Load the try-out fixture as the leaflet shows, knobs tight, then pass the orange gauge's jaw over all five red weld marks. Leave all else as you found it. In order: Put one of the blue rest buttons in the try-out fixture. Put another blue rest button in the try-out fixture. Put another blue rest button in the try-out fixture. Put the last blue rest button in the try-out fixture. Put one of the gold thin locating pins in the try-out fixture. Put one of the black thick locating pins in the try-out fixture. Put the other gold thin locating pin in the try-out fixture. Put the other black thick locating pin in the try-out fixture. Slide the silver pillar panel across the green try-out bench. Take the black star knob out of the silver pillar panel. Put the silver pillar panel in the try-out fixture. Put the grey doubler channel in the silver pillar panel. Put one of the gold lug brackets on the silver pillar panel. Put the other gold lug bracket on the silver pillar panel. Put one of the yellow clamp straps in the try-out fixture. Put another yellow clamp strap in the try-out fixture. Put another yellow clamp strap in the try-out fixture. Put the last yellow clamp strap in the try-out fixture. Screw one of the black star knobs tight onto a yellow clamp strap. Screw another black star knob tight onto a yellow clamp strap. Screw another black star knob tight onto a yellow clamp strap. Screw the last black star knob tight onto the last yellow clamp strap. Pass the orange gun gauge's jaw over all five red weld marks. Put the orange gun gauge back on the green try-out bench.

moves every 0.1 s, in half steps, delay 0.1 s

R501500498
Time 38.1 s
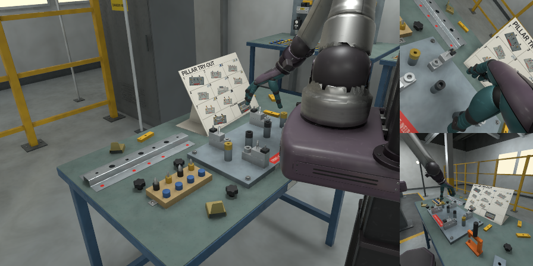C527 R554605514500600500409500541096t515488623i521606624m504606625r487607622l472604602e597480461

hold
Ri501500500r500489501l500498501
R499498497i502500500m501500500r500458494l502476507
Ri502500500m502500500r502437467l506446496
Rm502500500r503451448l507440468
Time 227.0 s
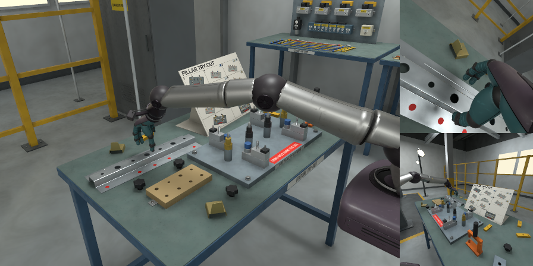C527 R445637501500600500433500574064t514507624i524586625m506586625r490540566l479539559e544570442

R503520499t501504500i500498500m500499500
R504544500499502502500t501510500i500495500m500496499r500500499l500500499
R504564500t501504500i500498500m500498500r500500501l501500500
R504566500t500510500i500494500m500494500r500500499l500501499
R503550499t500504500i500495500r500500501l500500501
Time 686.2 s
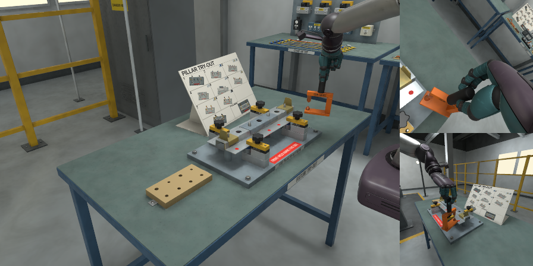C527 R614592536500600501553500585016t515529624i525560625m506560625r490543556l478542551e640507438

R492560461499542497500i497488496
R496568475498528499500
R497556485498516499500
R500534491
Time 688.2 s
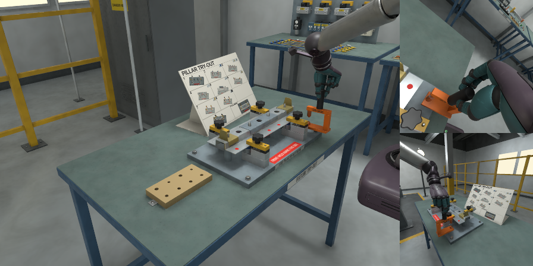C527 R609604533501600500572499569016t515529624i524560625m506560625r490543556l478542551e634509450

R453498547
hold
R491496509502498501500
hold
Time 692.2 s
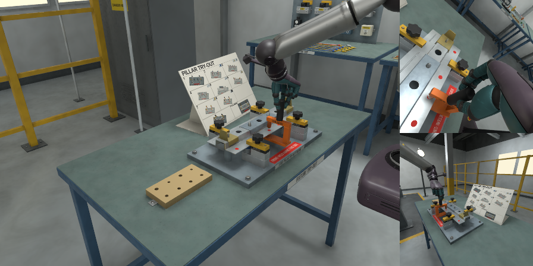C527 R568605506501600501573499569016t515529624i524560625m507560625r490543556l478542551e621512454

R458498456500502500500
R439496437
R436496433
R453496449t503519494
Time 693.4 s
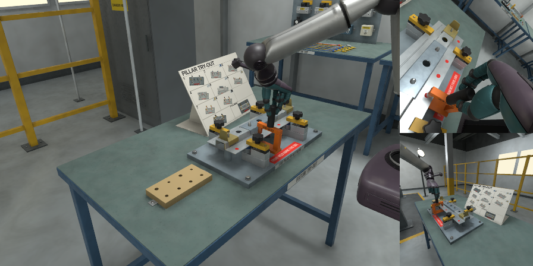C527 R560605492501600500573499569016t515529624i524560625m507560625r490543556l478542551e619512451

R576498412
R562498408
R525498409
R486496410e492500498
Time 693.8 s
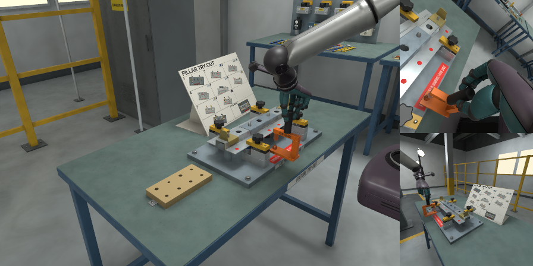C527 R571605478501600501572499569016t515529624i524560625m507560625r490543556l478542551e628509443

R451496411
R427498412
R416498420
R413498434
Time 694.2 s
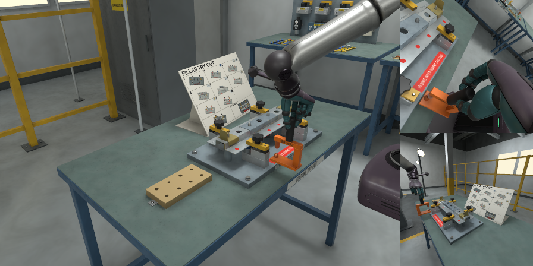C527 R563604464501600501572499569016t515529624i524560625m507560625r490543556l478542551e620511445

R414498469
R414498507
R415496547
R415496572
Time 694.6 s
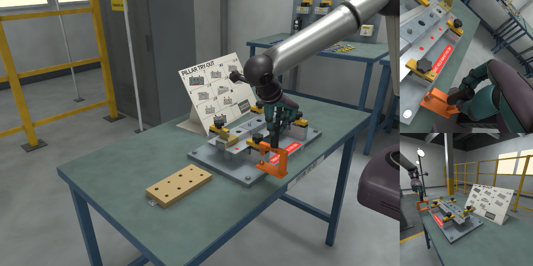C527 R549604459502600501572499569016t515529624i524560625m507560625r490543556l478542551e608516449

R421496577e440540538
R433498573
R454498550
R477498529
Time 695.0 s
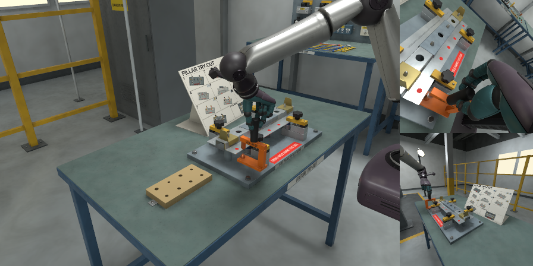C527 R536604470502600500572499569016t515529624i524560625m507560625r490543556l478542551e599521454

hold
hold
hold
R523496479
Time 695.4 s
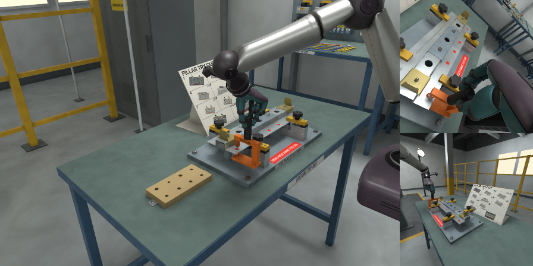C527 R534605473501600500572499569016t515529624i524560625m507560625r490543556l478542551e598522454

R547496455
R574496427
R588496414
R588498414
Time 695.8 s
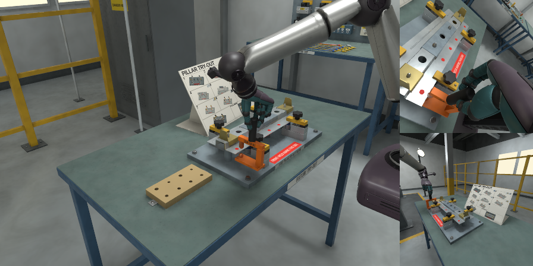C527 R541605466501600501572499569016t515529624i524560625m507560625r490543556l478542551e605517450

R579494423
R557472449500498500500e550476480
R538448480500496500500
R529430514500492500500
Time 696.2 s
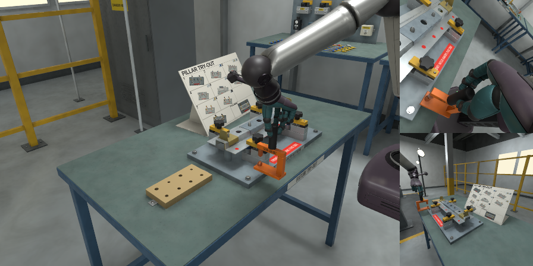C527 R553603455501600501572499570016t515529624i524560625m507560625r490543556l478542551e614513446

R531424535498486499500
R538428555498478499500
R547436572500472500500
R558446594501466498500
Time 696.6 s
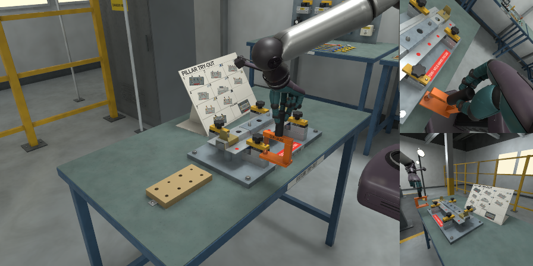C527 R557592460501600500566499575016t515529624i524560625m507560625r490543556l478542551e625509442

R569456611503458499500
R578466628503452499500
R586474639502448501500
R591478646502444501500
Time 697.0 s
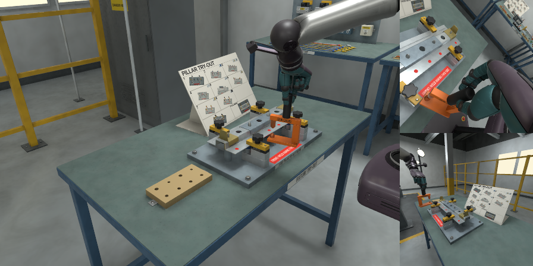C527 R567586477501600500547499588016t515529624i524560625m507560625r490543556l478542551e640506434

R594480652502442501500
R595482655503440499500
R597482656503440499500
R597484656503440499500
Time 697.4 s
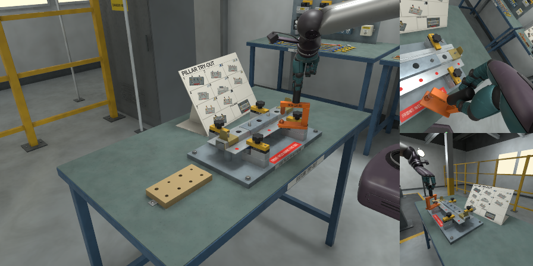C527 R581583501501600500518500598016t515529624i524560625m507560625r490543556l478542551e649507424

R595484655502442501500
R593484651504444502500
R588484647504446502500
R587482644505448503500
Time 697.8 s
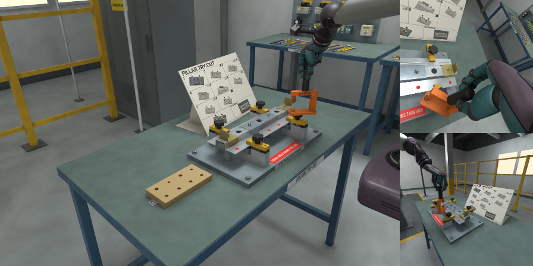C527 R595581525501600500486501599016t515529624i524560625m507560625r490543556l478542551e646507426

R584484642505448503500
R581488636506450501500
R572496622504454500500
R565508606504460500500
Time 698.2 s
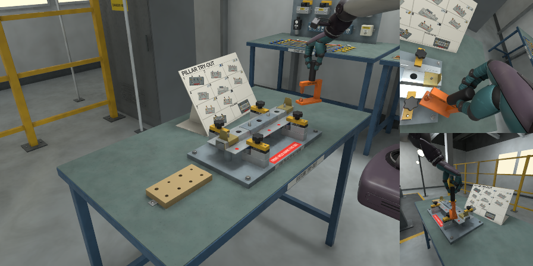C527 R607580547500600501460499591016t515529624i524560625m507560625r490543556l478542551e639507440

R558520594504464502500
R552534584504468502500
R545548572502472501500
R539562562502476501500
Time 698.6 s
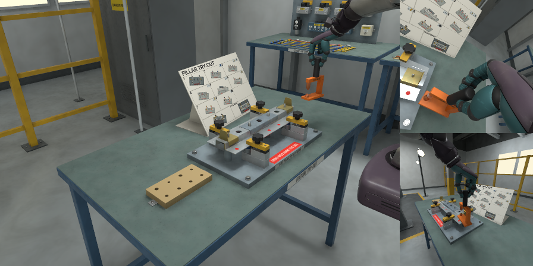C527 R616583562499600502443498582016t515529624i524560625m507560625r490543556l478542551e637510457

R533576552500478500500
R527590542502482501500
R521606532502486501500
R515612522502490501500
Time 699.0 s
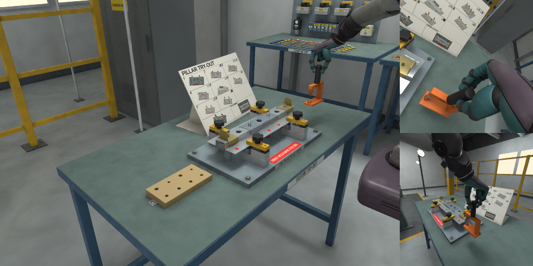C527 R621596571499600502433498575016t515529624i524560625m507560625r490543556l478542551e639515470

R511610513
R506588506
R504554502
R501524498
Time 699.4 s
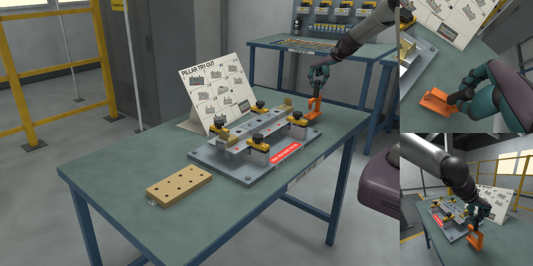C527 R623612573499600502431498572016t515529624i524560625m507560625r490543556l478542551e641520478

hold
hold
hold
hold
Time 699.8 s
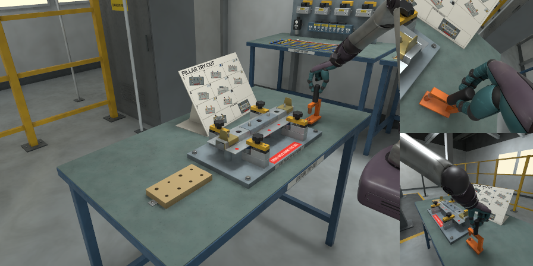C527 R623615573499600502431497572016t515529624i524560625m507560625r490543556l478542551e641520478

hold
R500496496
R498494495
hold
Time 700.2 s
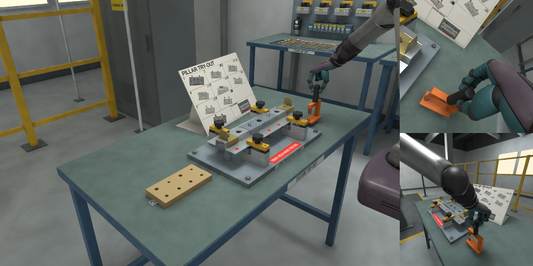C527 R623615573499600502431498572016t515529624i524560625m507560625r490543556l478542551e641520478

hold
hold
hold
R501506498501500498500
R502514496
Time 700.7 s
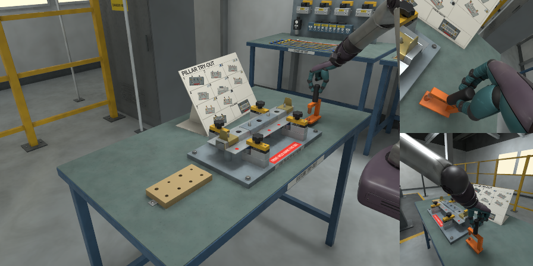C527 R622614573499600502431498572016t515529624i524560625m507560625r490543556l478542551e641520478

R502520496
R502520496
hold
hold
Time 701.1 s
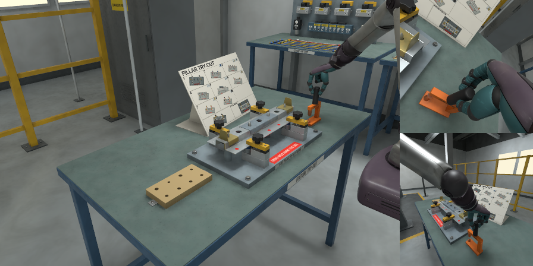C527 R623618573500600502431498572016t515529624i524560625m507560625r490543556l478542551e641520479

R501500498
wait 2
R501498498t501509498i499494498m499496499
R501490498t500501500i500499500m500499500
R502466496t500498500i500502500m500502500
R502438492t500496500i500504500m501504500
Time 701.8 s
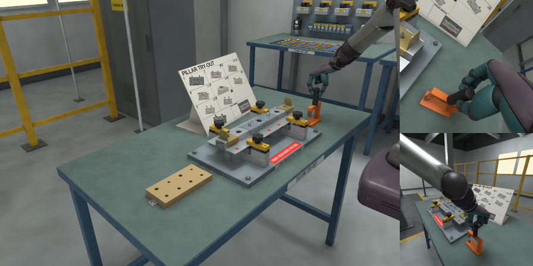C527 R623618573500600502431498572018t515527625i524561626m506561626r490543556l478542551e641520479

R504408480t500491499i500511499m500513499r500499502l500499501
R504394463t500499500i500503500m500504500r500498503l500500503
R507394442t500491500i500512500m500511500r500498506l501498505
R509404421t500487500i500516500m500515500r500499504l501499503
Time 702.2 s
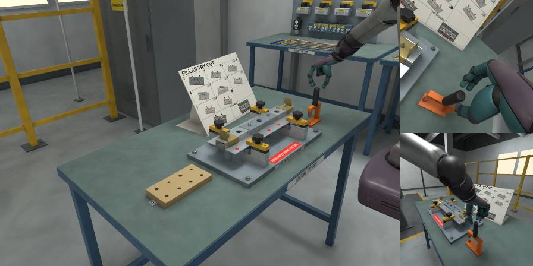C527 R623604570499600503431497572031t515522624i524568625m507569626r490541558l478541553e640515469

R515418394t500488500l501498503
R519434374r500500502l500499504
R518460375
R515484394r500500502
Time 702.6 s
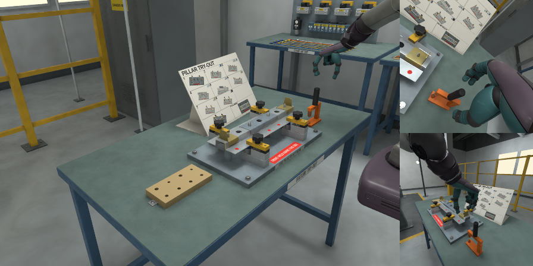C527 R625591554499600503431497572059t515510624i524584625m507584625r490540562l478539558e641508450

R510498432r500500502
Rr500500502l501500501
R502502488r500500502
hold
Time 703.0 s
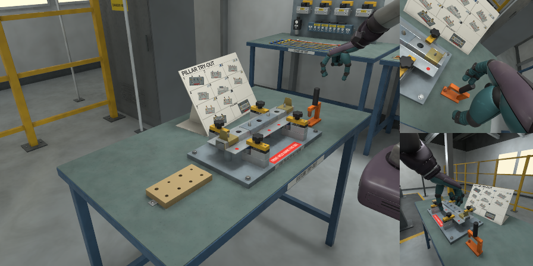C527 R627590543500600503431497572060t515509624i524584625m507585625r490540565l479539560e642507443

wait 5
R502500501
hold
hold
hold
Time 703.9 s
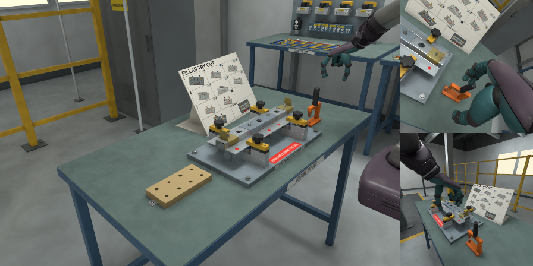C527 R627591543500600503431498572060t515509624i524584625m507585625r490540566l479539560e642507443

hold
hold
hold
hold
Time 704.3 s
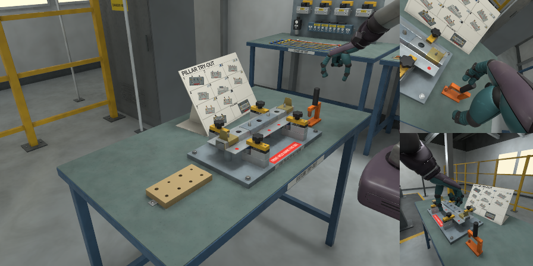C527 R627591543500600503431498572060t515509624i524584625m507585625r490540566l479539560e642507443

hold
hold
hold
hold
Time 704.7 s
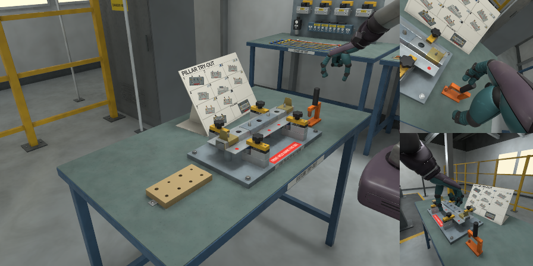C527 R627591543500600503431498572060t515509624i524584625m507585625r490540566l479539560e642507443

done
